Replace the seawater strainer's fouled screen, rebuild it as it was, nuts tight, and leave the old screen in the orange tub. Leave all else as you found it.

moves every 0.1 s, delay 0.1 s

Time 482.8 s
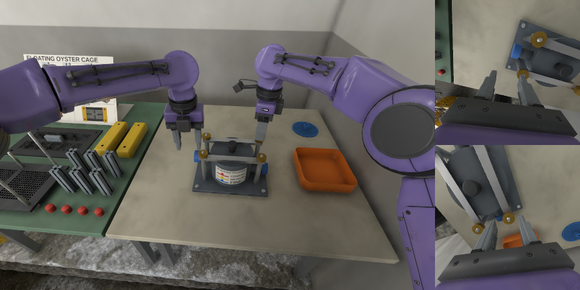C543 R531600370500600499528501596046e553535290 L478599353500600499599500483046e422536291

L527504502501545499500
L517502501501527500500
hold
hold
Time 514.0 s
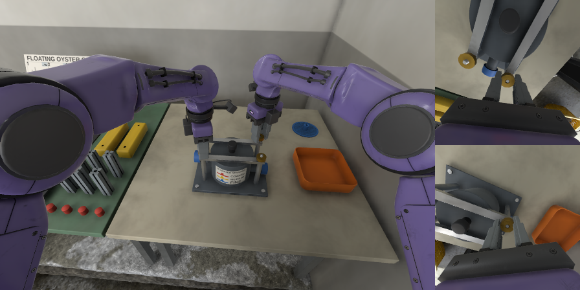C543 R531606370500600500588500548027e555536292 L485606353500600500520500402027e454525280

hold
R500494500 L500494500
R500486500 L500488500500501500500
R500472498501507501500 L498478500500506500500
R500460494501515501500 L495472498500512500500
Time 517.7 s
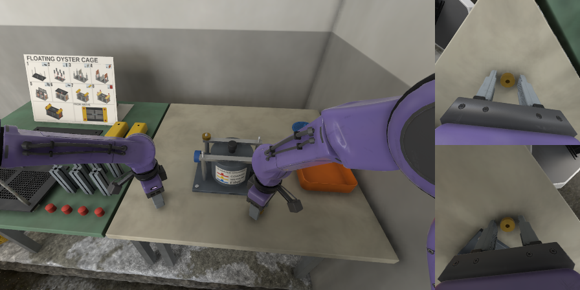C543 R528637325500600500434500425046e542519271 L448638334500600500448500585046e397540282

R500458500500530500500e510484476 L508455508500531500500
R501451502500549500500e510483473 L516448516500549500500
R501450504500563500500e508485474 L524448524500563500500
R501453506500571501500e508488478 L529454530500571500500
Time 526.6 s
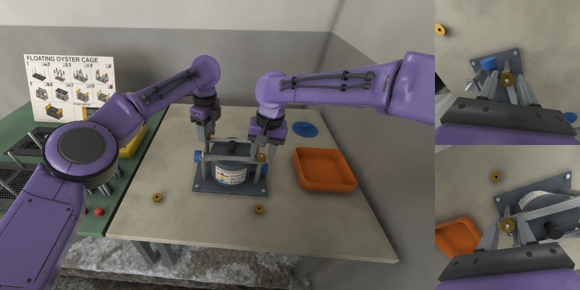C543 R529608349500600500409500542040e561522278 L487608374500600500567500574040e444558303

R500500500501581500500e466493489 L500500500501580500500
R500499500501581500500 L500500500501580500500
R500500500500580500500 L500500500500581500500
R501500500500576500500 L500500500500577500500
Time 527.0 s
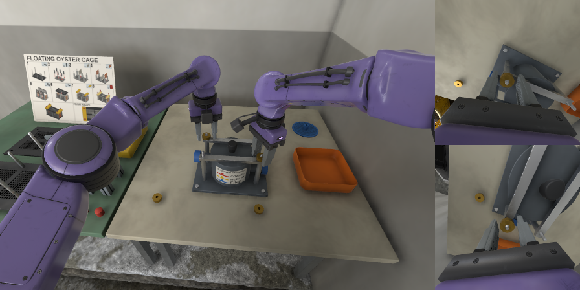C543 R529607349500600500476500597040e550520275 L487607374500600500600500495040e443560303

R500500501500555500500 L500500500500556500500e498508502
R500499500500530500460 L500500500500531500460
R500499500500505500500 L500500499500505500500
R500500500500486500500 L500499500500486500500
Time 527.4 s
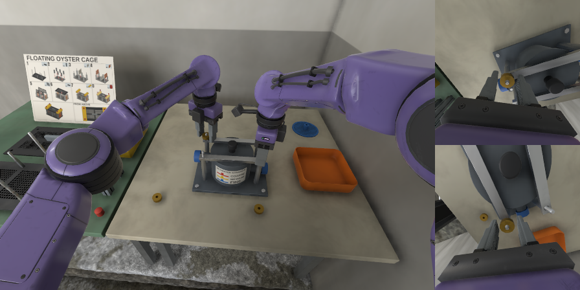C543 R529607349500600500533500594027e544520274 L487607374500600500580500440027e442562304

R500500500500462500500 L501499500500462500500
R500500500500442500500e527499507 L501499500500442500500
R500500500500427500500 L501499500500428500500
R500500500500421500500 L501499499500422500500e501492498
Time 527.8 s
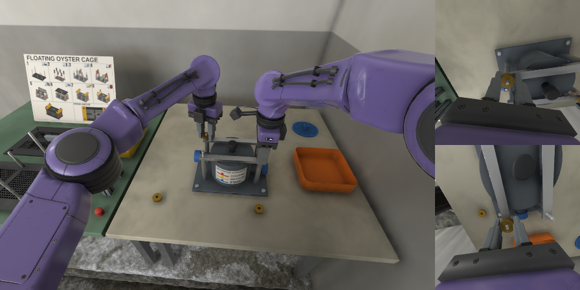C543 R529607349500600500493500600027e550519275 L487608374500600500597500478027e443560303

R500500500500420500500 L501499499500420500500
R500500500500420501500 L501499499500419500500
R500500501499420501500e538512512 L501499499500419500500
R500499501499419500500 L502499500500419500500
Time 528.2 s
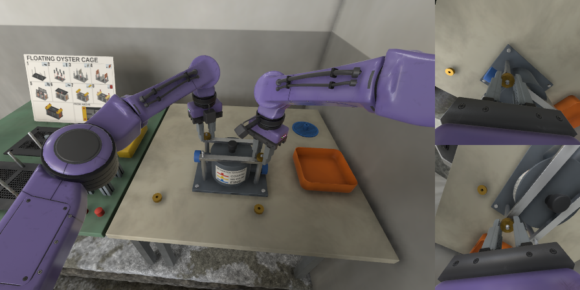C543 R529607349501600501418500558027e562521278 L487607374500600500579500561027e443557302

R500499501499419500500 L502499500500419500500
R500499501500419500500e534519513 L502499500500419500500e505494497
R500499501500419500500 L502499500500419499500
R500499501500420501500 L502499500500420499500
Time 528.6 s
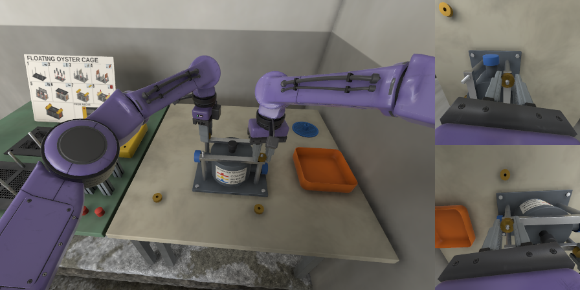C543 R529607349501600500404501472027e573527282 L487608374500600500502500600027e444554302

R500499501500420500500 L502499500500420499500
R499499501500420500500e525525512 L502500501500419499500
R499499501500419500500 L502500501500419499500
R499499501499419500500 L502500501500419499500
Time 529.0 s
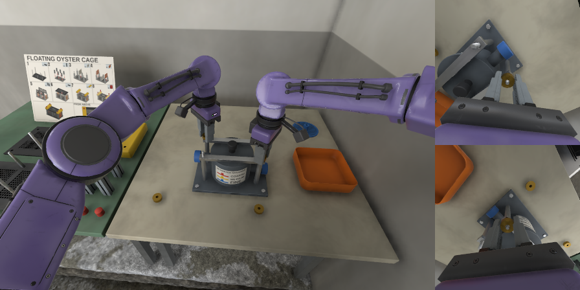C543 R529607349501600501461501408027e581534286 L487607374500600500424500565027e447552300

R500499500499419500500 L502500501500419499500
R500499500499419500500e517527510 L502500501500419499500e507495498
R500499500499419500500 L501500501500419499500
R500499500499419500500 L501500501500419500500
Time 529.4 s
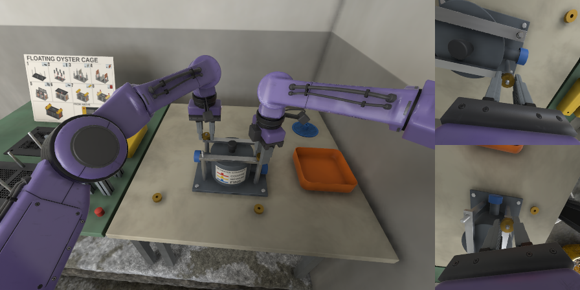C543 R529607349500600501548501412027e587542289 L487607374500600500402500481027e449550299

R500499500499420500500e511526509 L501500501500419500500
R500499500499420500500 L501500501500419500500
R500499500499420500500 L501500501500419500500
R500499500500423500500e506524507 L500500501500423500500
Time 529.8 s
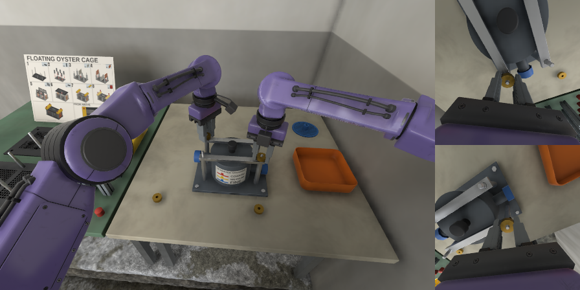C543 R529607349500600500598500482027e590550291 L487607374500600500453500412027e452549298

R500499500500444500500 L500500501500444500500
R500499500500468500500 L500500501500468500500
hold
hold
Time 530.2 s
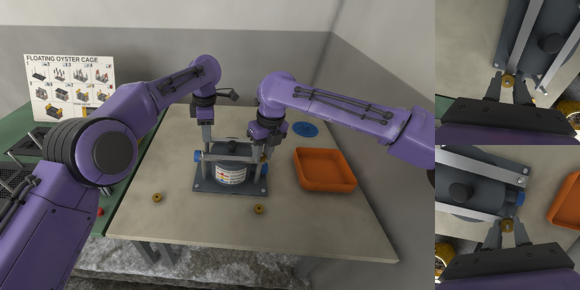C543 R529607349500600500592500540027e591555292 L487607374500600500511500401027e453548297

hold
hold
R500499500500508500513 L500500500500508500513
R500499500500518500500 L500500500500519500500
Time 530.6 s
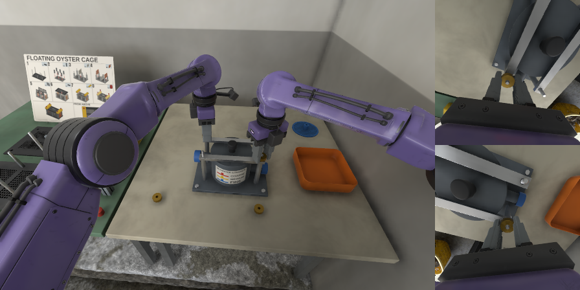C543 R529607349500600500591500541027e591555293 L487607374500600500512500401027e453548297

R500500500500539500500 L500500500500540500500
R500500500500558500500e495484496 L500500500500558500500e491503504
R500500500500572500500 L500499500500572500500
R500500500500578500500 L500500500500578500500
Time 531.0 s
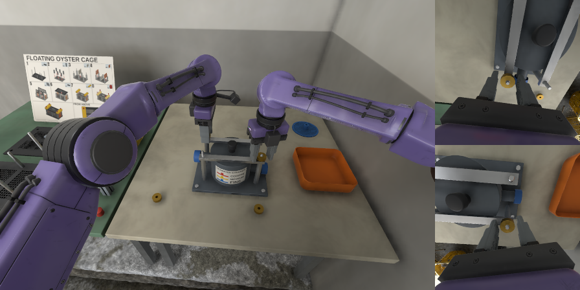C543 R529607349500600500600500498040e590550291 L487607374500600500469500405040e451549298

R500500500500580500500e490476492 L499500500500580500500
R500500500500580500500 L500500500501580500500
R500499500500580500500 L500500500500581500500
R500499500500580500500e486475491 L500499500500581500500
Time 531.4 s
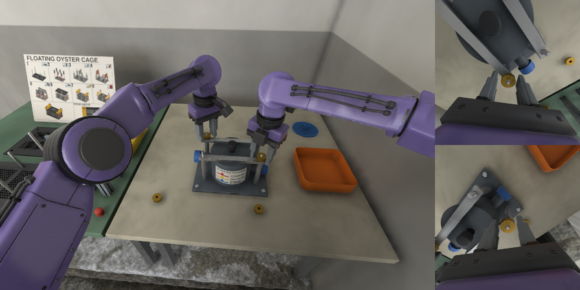C543 R529607349500600500563500422040e586542288 L487607374500600500407500463040e449550299

R500499500500581500500 L500500499500581500500
R500500500500581500500 L500499500500580499500
R500500500500581500500e480476490 L500500500500580500500e491508503
R500499500500581500500 L500500500500581500500
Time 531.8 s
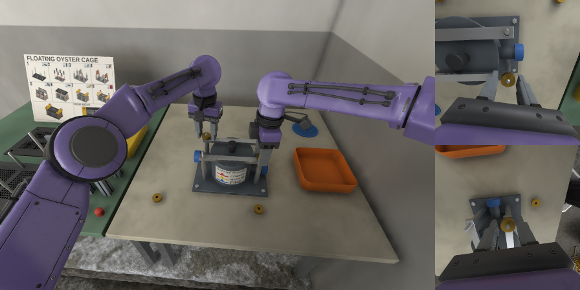C543 R529607349500600500478500402040e580534285 L487607374500600500413500549040e447552300

R500499500500580500500 L500500500501581500500
R500499500500580500500e474479489 L500500500501581500500
R500499500500580500500 L500499500501581500500
R500499499500581500500 L500500500500580500500
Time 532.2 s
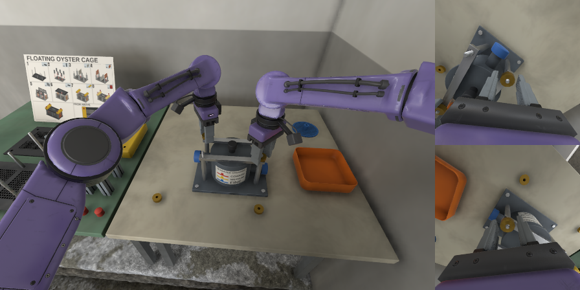C543 R529607349500600500411500455040e572527282 L487607374500600500484500599040e445555301

R501500500500581500500e469483488 L500500500500580500500
R500500500500581500500 L500500500500580500500
R500500500500580500500 L500500500500581500500e495510502
R500499500500580500500 L500500500501581500500
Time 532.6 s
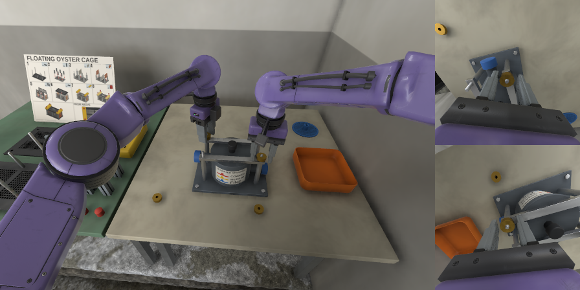C543 R529607349500600500409500542040e561522278 L487607374500600500567500574040e444557302

R500499500500580500500e466493489 L500500500501581500500
R500500500500581500500 L500500500501581500500
R500500500500581500500 L500499500500581500500
R501500500500576500500 L500500500500577500500
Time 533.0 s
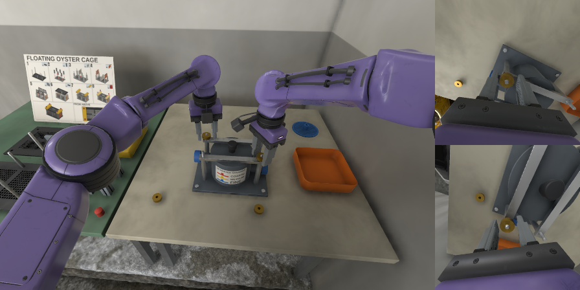C543 R529607349500600500476500597040e550520275 L487607374500600500600500494040e443560303

R500499500501555500500 L500499500500556500500
R500499500500530499460 L500500500500530500460
R500500500500505500500 L500500500500504500500
R500500500500486500500e509499503 L500500500500485500500e498501501
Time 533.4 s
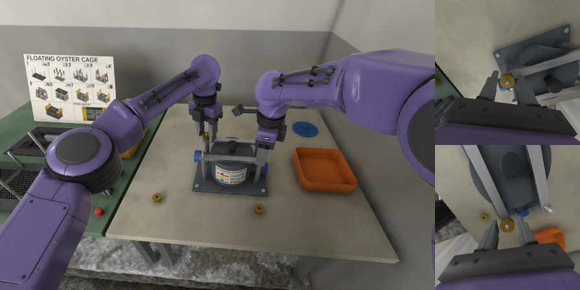C543 R529607349500600500533500594028e544520273 L487607374500600500580500440027e443561303

R500500500500462500500 L501500500500462500500
R500500500500442500500 L501500500500443500500
R500500500500428500500 L501500499500428500500
R500500500500422500500 L501500499500422500500
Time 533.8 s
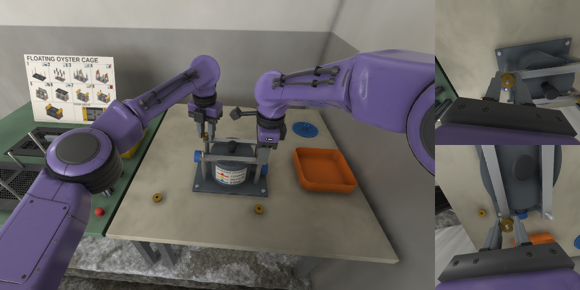C543 R529607349500600500492500600027e551520275 L487607374500600500597500478027e443560303

R500500500500420500500e538507510 L501500499500420500500e502493498
R500500501500419500500 L501500499500420500500
R500500501500419500500 L501500499500420500500
R500500501500419500500 L502500500500419500500
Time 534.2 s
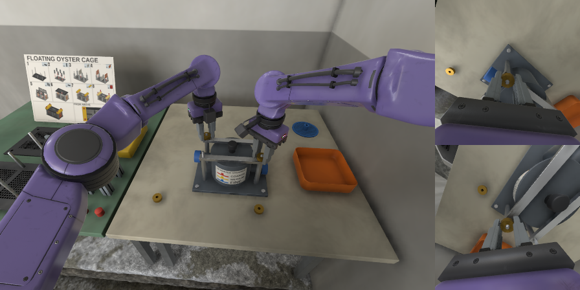C543 R529607349500600500418500557027e562522278 L487607374500600500579500561027e443557302

R500500501500420500500e534516512 L502500500500419499500
R500500501500420500500 L502500500500419499500
R500500501500420500500 L502500500500419499500
R500500501500419500500e530522513 L502500500500419499500e505495497
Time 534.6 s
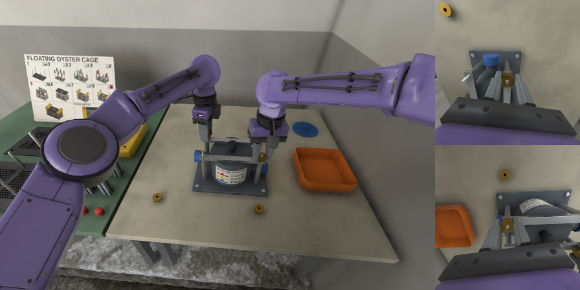C543 R529607349500600500404500473027e573527282 L487607374500600500502500600027e445554301

R500500501500419500500 L502500500500419499500
R500500501500419500500 L502500501500419499500
R500500501500419500500e523525512 L502500501500419499500
R499500501500419500500 L502500501500419499500
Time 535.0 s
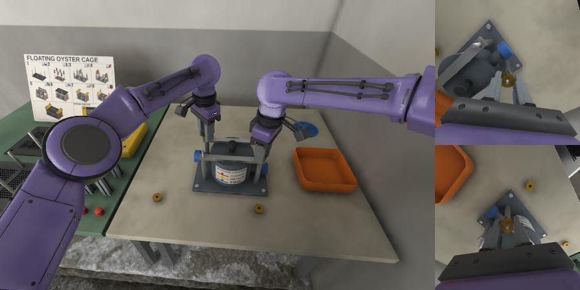C543 R529607349500600500461500408027e581534286 L487607374500600500424500564027e447552300

R499500500500420500500 L502500501500419499500
R499500500500420500500e517526510 L502500501500419500500
R500500500500420500500 L501500501500419500500
R500500500500419500500 L501500501500419499500e506497499
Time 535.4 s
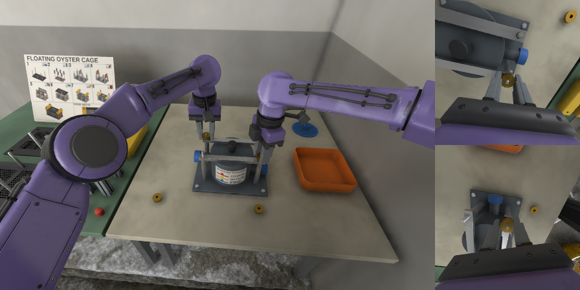C543 R529607349500600500547500412027e587542289 L487607374500600500402500481027e449550299

R500500500500419500500 L501500501500419500500
R500500500500419500500e509527509 L501500501500419500500
R500500500500419500500 L500500501500419500500
R500500500500423500500 L500500501500424500500
